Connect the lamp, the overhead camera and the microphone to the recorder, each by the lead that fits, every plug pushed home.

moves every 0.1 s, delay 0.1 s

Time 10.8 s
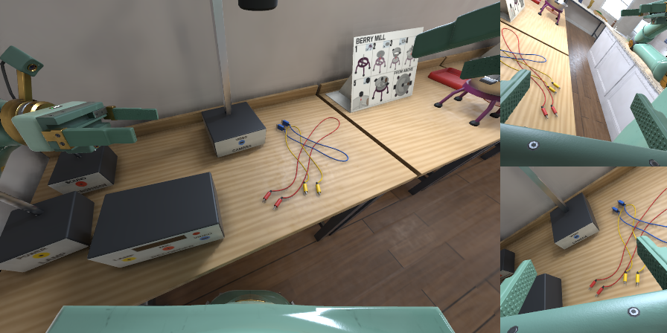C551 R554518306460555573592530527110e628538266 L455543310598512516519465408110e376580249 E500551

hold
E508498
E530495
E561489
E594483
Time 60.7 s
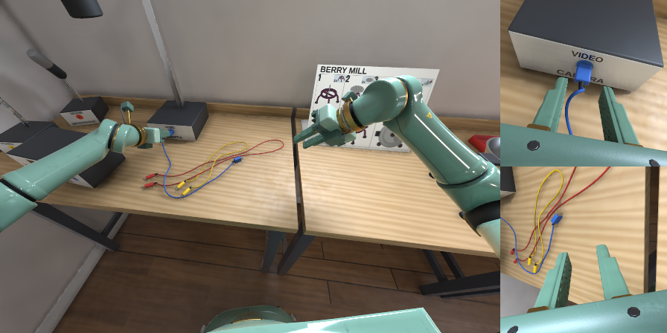C548 R534580346444577532582557505029e611569283 L413600384509558581599501489036e383563273 E495548

L502470477500502499500
L502469476
L502470476
L503473478
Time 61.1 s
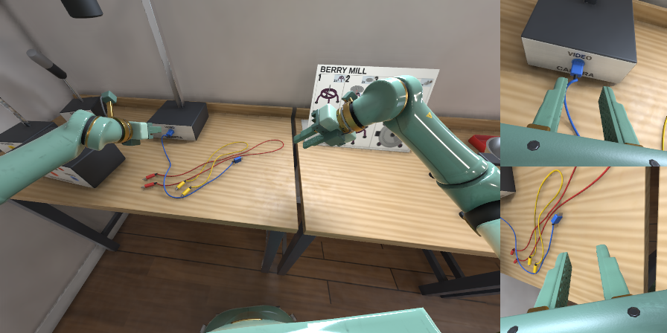C548 R534580346444577532582557505029e611569283 L414587374510557581599500487036e375558266 E495548

L503477483499499501500
L502482488
L502490494
hold
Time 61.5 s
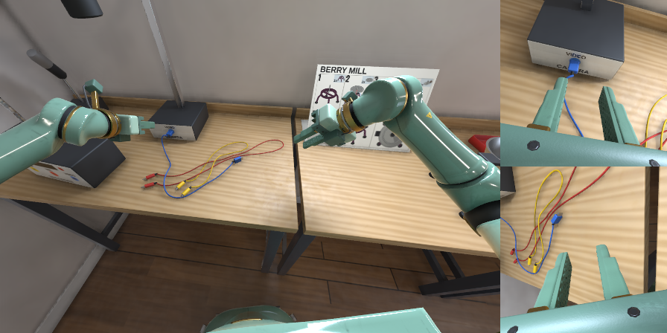C548 R534580346444577532582557505029e611569283 L415578367509558581599501488036e371553262 E495548

hold
hold
L500499499 B500501504
B502503515
B505506530
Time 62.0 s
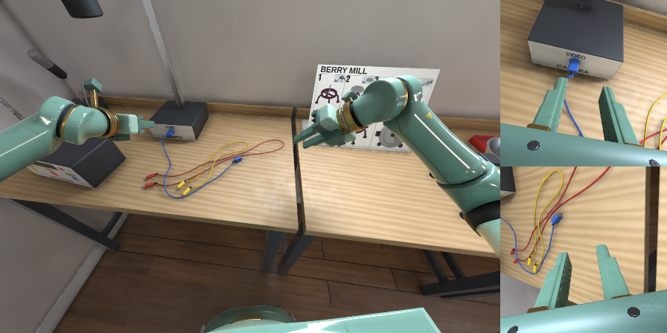C548 R533580346444577532582557505029e611569283 L415578367509558581599501488036e371553262 E495548

B508509545
B510511557
B510513564
B510513567
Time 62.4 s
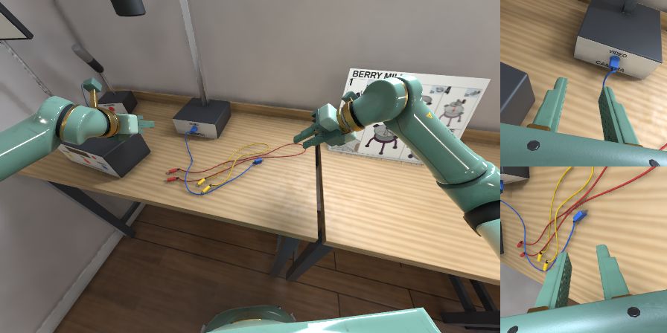C548 R533580346444577532582557505029e611569282 L415578367509558581599501488036e371553261 E495548

B511513567
B510513562
B509511552
B507508540
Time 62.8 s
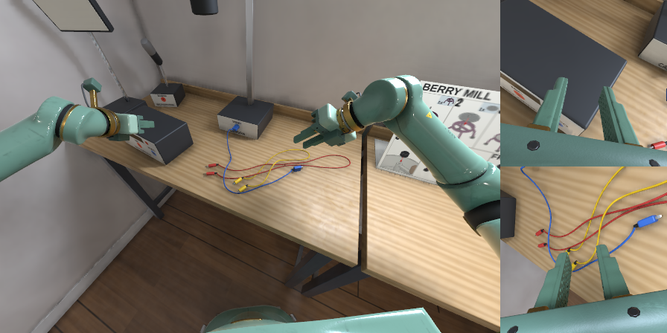C548 R534580346445577532582557505029e611569282 L415578367509558581599501488036e371553261 E495548

B504505525
hold
hold
hold
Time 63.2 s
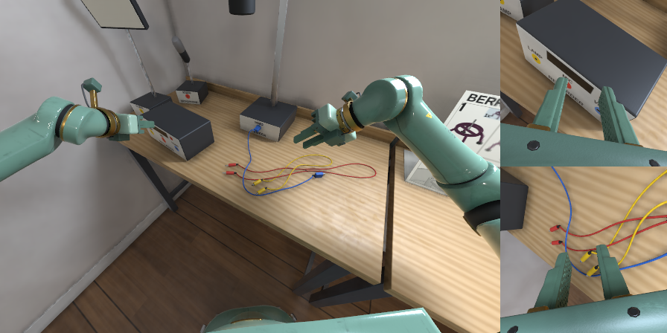C548 R534580346445577532582557505029e612569283 L415578367509558581599501488036e371553262 E495548

hold
hold
hold
R504502501502496500500
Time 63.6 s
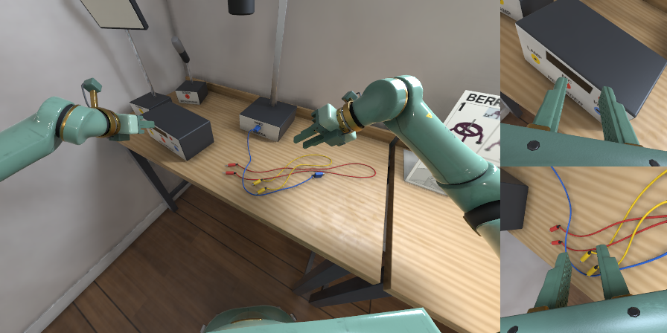C548 R534580346444577532582557505029e611569283 L415578367509558581599501488036e371553262 E495548

R507505502504491500515
R510507503505487500500
R512508503507484501500
R512509502508483501500
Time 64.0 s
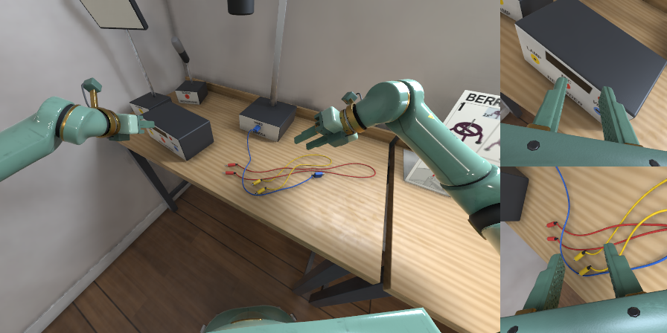C548 R536582347441575529581556518044e613569281 L415578367509558581599501488036e371553262 E495548

R511509501508483501500
R510508501508483501500
R510507501508483502500
R511507501508483502500
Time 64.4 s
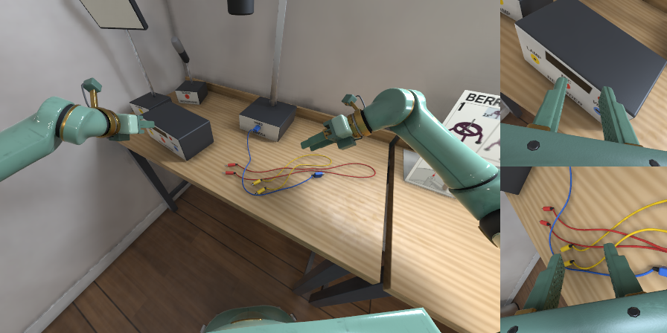C548 R541586348433571521571554545044e615569278 L415578367509558581599501488036e371553262 E495548

R511507500508483502500
R510507500508483503500
R509507500509484503500
R509506500509484503500
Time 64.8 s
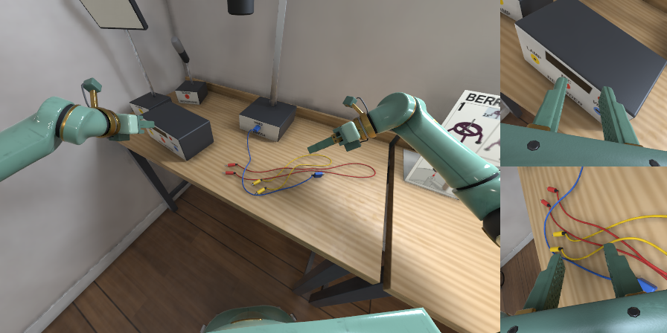C548 R546589348426566511555550568044e615569278 L415578367509558581599501488036e371553262 E495548

R509506499509484503500
R509506499509483503500
R510507499509483503500
R510507499510484503500
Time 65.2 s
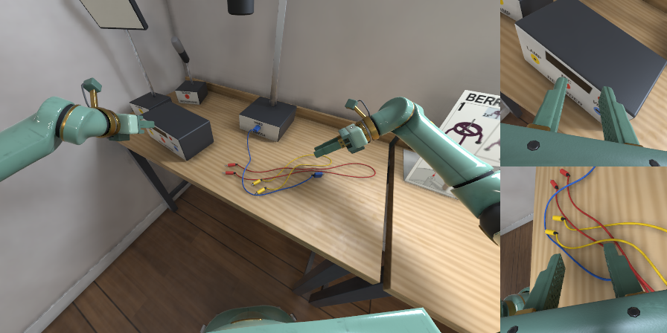C548 R550592348421562501533541585044e615568279 L415578367509558581599501488036e371553262 E495548

R509507499510484503500
R509507499510484503500
R509507499510484504500
R509508498510484504500
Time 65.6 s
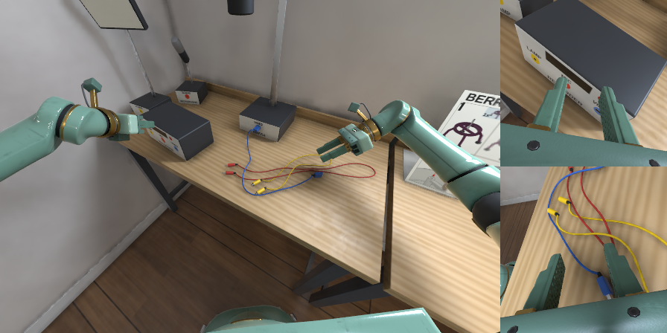C548 R554596348420559490509529595044e613567282 L415578367509558581599501488036e371553262 E495548

R509509498510485503500
R508509499510485502500
R508510499510484502500
R507511499509485502500
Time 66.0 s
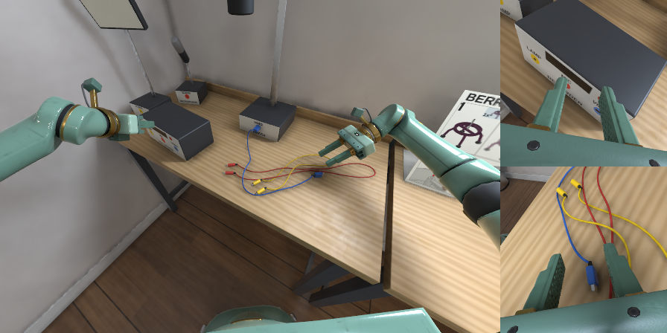C548 R558600348420557479485514598044e609565287 L415578367509558581599501488036e371553262 E495548

R505511499508487502500
R503509499506490502500
R501507498504493501500
R500504499503496500500
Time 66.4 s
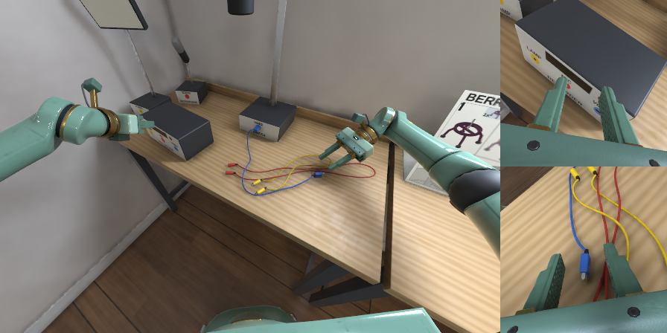C548 R560605347423557470465502594044e605563292 L415578367509558581599501488036e371553262 E495548

hold
hold
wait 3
R499500500
hold
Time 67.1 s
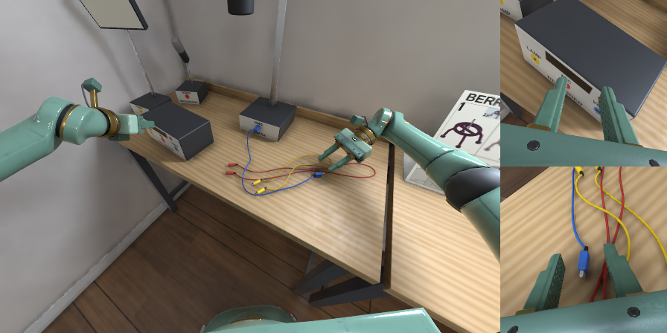C548 R560606347424557469462500592044e604563292 L415578367509558581599501488036e371553262 E495548

hold
hold
R501505497500507500480
R502511495499514500500
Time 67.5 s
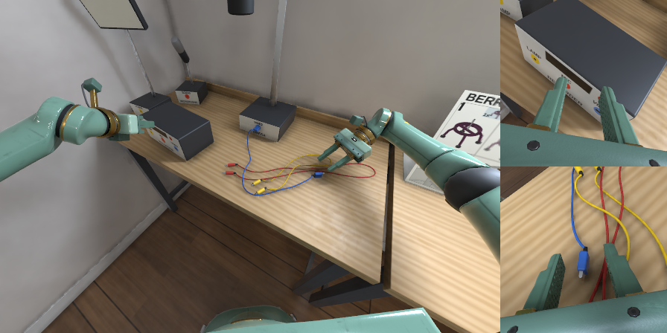C548 R560606347424557470463500593043e604563292 L415578367509558581599501488036e371553262 E495548

R503512494499517500500
R503512496500516500500
R502514498500510500500
R500515499
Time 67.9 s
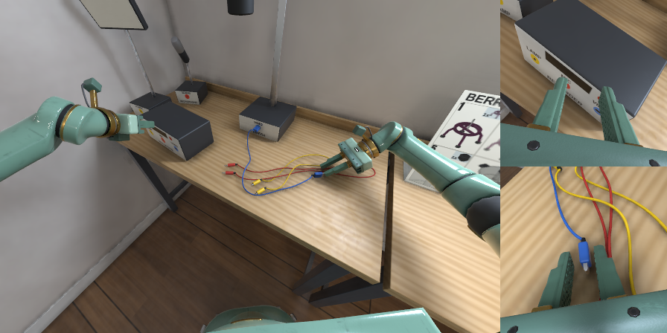C548 R561612345419557488485500599024e612570281 L415578367509558581599501488036e371553262 E495548

R500511499
R500507499
hold
hold
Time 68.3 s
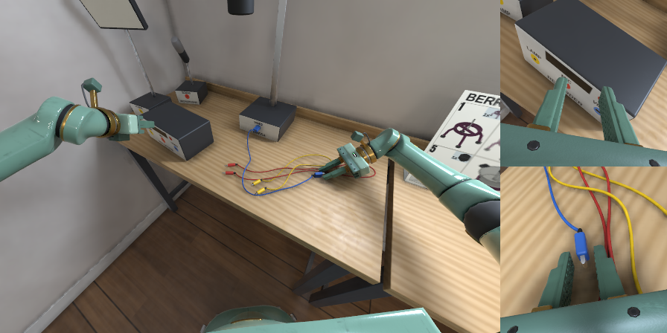C548 R561616345419557489486500599024e612572280 L415578367509558581599501488036e371553262 E495548

R500501499500500499476
R500501499
hold
hold
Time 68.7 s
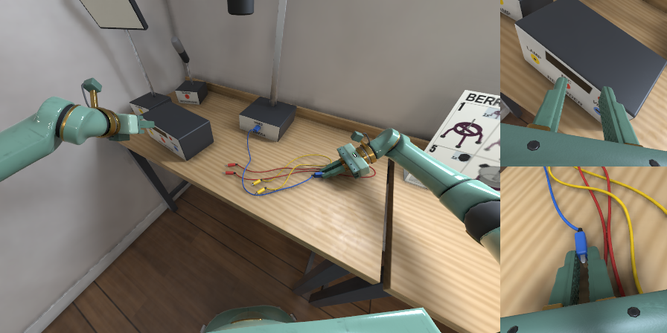C548 R561616345419557489487500599011e612572280 L415578367509558581599501488036e371553262 E495548

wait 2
R498490500497501500500 L504499499502504501500
R494478500493503499500 L508499498503508502510
R485474502489505498500 L515499496504512503500
R475476504486506498500e491499511 L523499494505515504500
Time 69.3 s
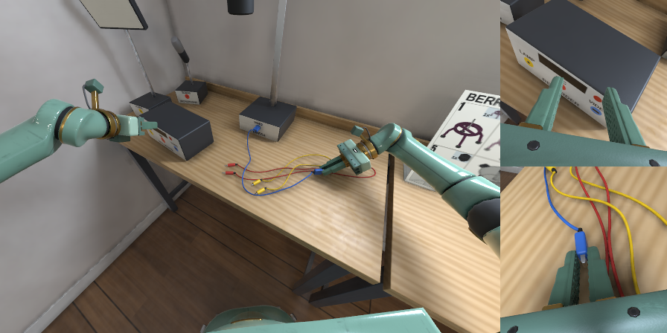C548 R559610345419558487490508599011e612570280 L417578367515556582598503480046e371553261 E495548

R468482507485506498500 L528499493506517505500
R463488509485507498500 L530499493506517505500
R460491509485507498500 L531500492505517504500
R460492508485507499500 L532500490505517504500
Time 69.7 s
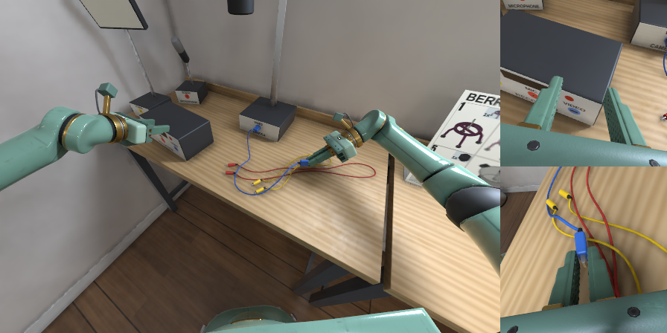C548 R544603349420557482500531595011e606570287 L430577364531551580589513457046e371554260 E495548

R460490507484507500500 L532499490506517504500
R461488503484507501500 L531499490506517503500
R464485498485506501500 L532499489506517503500
R467481493485506503500 L533498488506516504500e503497507
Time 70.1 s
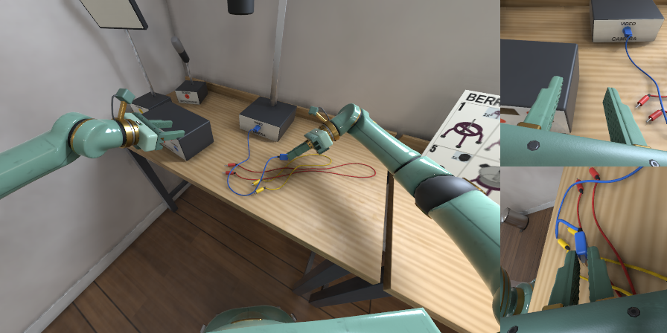C548 R527599351418552477510553584011e596571294 L444578360549546574575522437046e372555262 E495548

R473479489485505503500 L533498487506516504500
R480480486486504503500 L532498487506517503500
R488485488488504502500 L532498487507517503500
R494491492491503502500 L532499487507516503500
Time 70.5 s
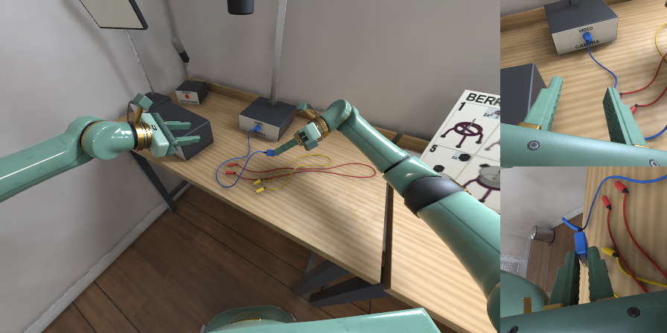C548 R516590346414544473513570570011e592573295 L458577354564543564555532423046e373554265 E495548

R498495496495501501500 L533499486507516504500
L533499486508516504500
R500500500500500500500 L533498486508516503500
L533499485508516503500
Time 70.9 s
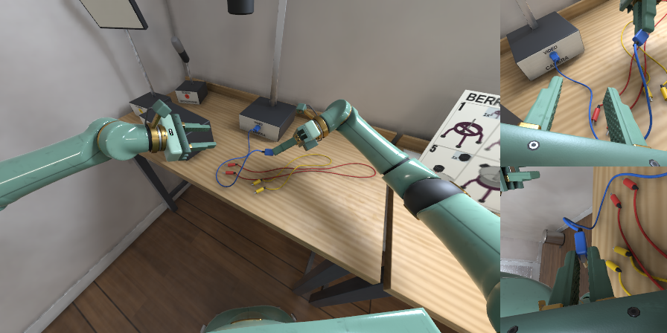C548 R515589345413541472514575565011e592574294 L472577348576540552534544417046e377554270 E495548

L533499485509515504500
L534500485509515504500
L535501485508516504500
L535502487508515504500e519502517
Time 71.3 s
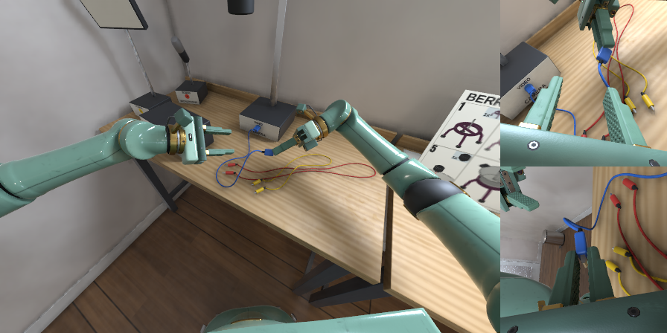C548 R515589345413541472514574565011e592574294 L487576342584539538511556418046e383556276 E495548

Re498503499 L535505490508514503500e521502518
R500499499 L534507493507512503500e523505517
L526509499505508502500e521507514
L517509504503505501500
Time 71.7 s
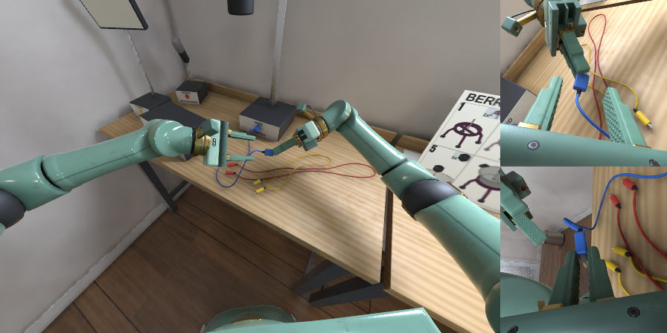C548 R515589345413541472514574565011e591575294 L502579339589539525492565425046e392558284 E495548

L508507503
hold
L500500499
hold
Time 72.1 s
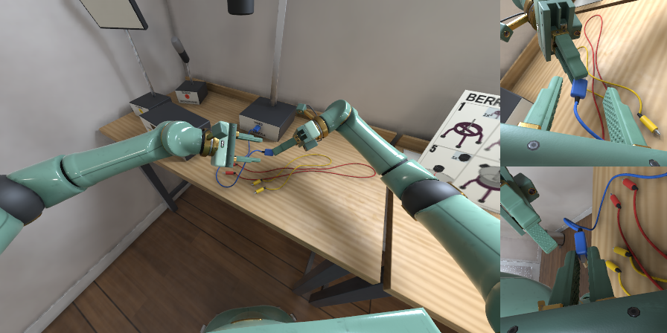C548 R515589345413541472514574565011e592575294 L506582340589539523490566426046e396560286 E495548

L502501501
L508507507501499501500
L514514512
L514515513
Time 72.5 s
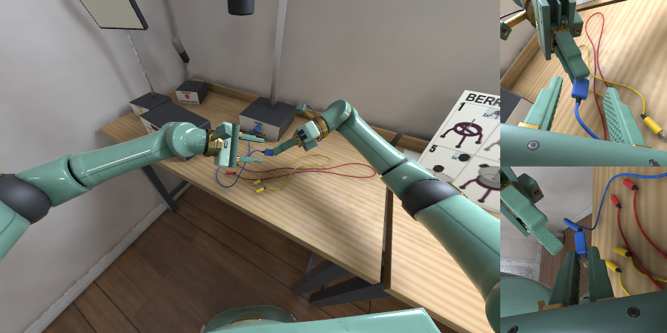C548 R515589345413541472514574565011e592575294 L508584342589540524490567426046e398560287 E495548

L512513511
L507508507
L503504503
L501501501
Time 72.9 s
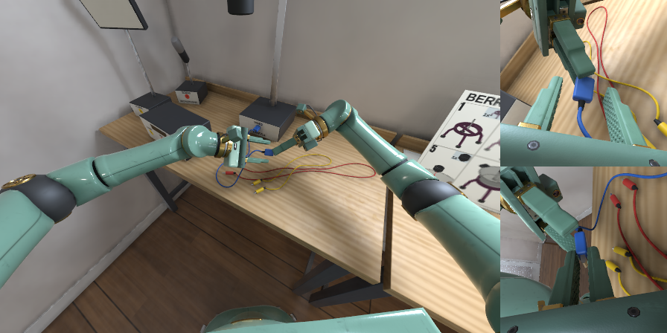C548 R515589345413541472514574565011e591575294 L513589346589540524490567426046e405564290 E495548

hold
hold
L500499499500500500460
L500499499500500500460
L500499500500500500460
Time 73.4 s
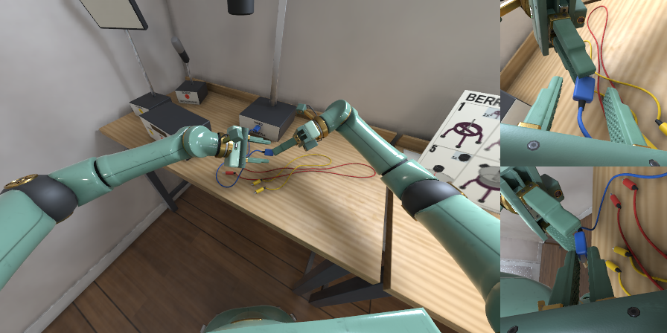C548 R515589345413541472514574565011e591575294 L513589346589540524490567426044e405564290 E495548

L500499500500500500480
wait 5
L499499500
hold
hold
R501500499500500500518
hold
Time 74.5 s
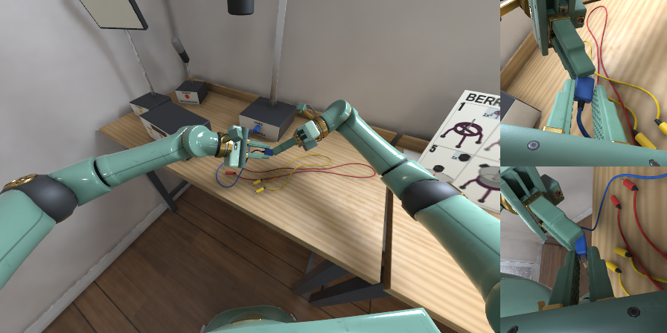C548 R515589345413541472514574565011e591575294 L513589346589540523489567426020e405564290 E495548

hold
hold
R501499500
R508495502
R517491505
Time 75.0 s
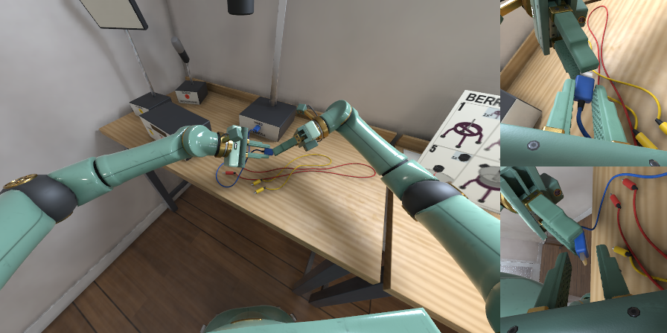C548 R515589345413541472514575565029e592575294 L513589346589540524490567426020e405564290 E495548

R525487507
R529485506 L499500499
R531484495 L489501499497497499500
R531485481 L477503497494494498500
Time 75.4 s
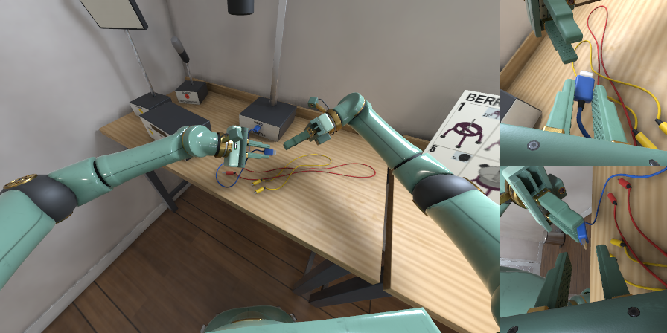C548 R525584348413541472514575565029e596570295 L512589346589540524490567426020e405564290 E495548

R530489468500500501500 L465505495491492497500
R528494459 L457506494489490497500
R528497456 L454507493488490497500
R528497456500499500500e532499460 L454507494487489497500
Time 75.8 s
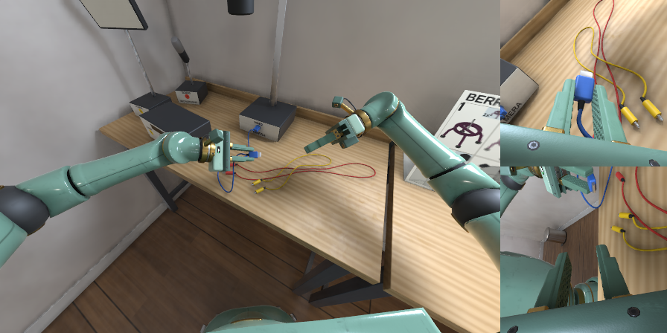C548 R539580336413541473514574565029e610570283 L498592345587540530502557418020e394564283 E495548

R527497457e529494461 L454507495487488497500
R524497460e528486463 L454506495488488497500
R520497467500499499500e522483471 L454506496489488497500
R515497476 L454507497489488498500
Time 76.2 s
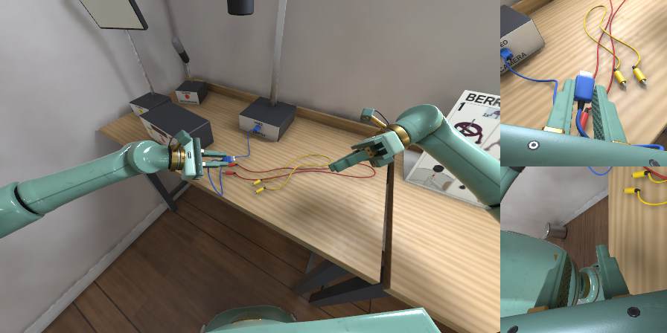C548 R550579318413541473514574565029e624567265 L478595342582543537519540410020e381563271 E495548

R507497487499499500500 L453507499489487498500
R502499495 L453507501489486498500
L453507504490486498500
L453507507491486498500
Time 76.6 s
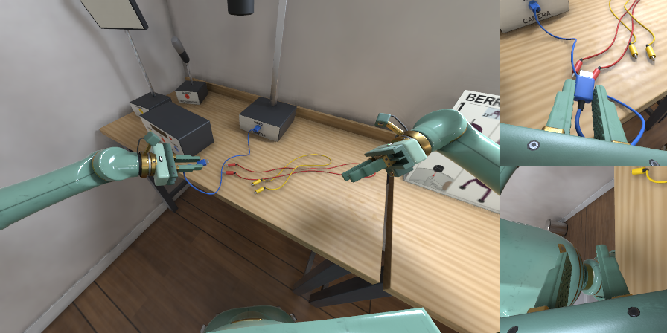C548 R555578311413541472514574565029e628562259 L457598342576547545539524411020e372559260 E495548

L454507510492485499500
L455507513492485499500
L457508518493484498500
L460508523494484498500
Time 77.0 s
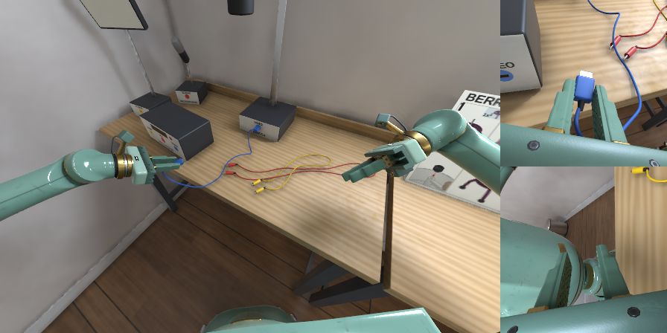C548 R555578311413541472514575565029e628562259 L436601346566552555558511419020e368556253 E495548

L467509527494485499500
L475509528495487499500
L486509524496490499500e508501517
L496508518497493499500e507500515
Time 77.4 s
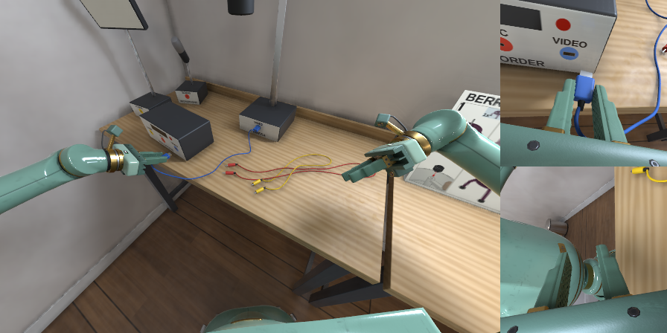C548 R555578311413541472514575565029e628562259 L422605357554556563575502433020e369557256 E495548

L500505510e505500510
hold
hold
hold
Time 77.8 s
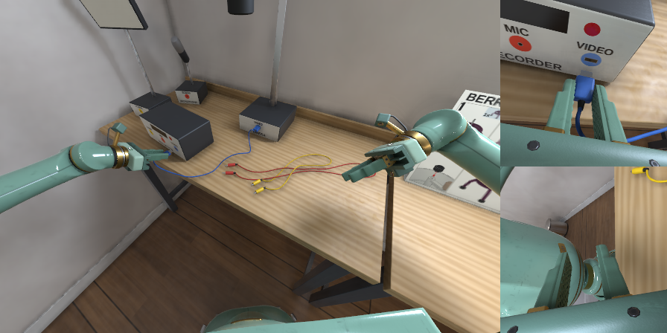C548 R555578311413541472514575565029e628562259 L421608363551557564579500438020e371557260 E495548

hold
hold
L507499506500499500500
L513499512499499500500
L513500512
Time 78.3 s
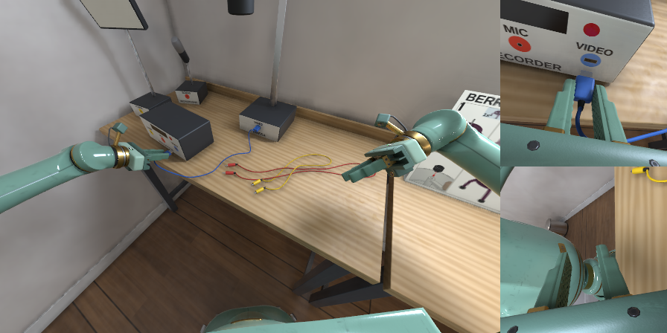C548 R555578311413541472514575565029e628562259 L422608364550557565579500439020e372557262 E495548

L508500509
hold
hold
L503499503
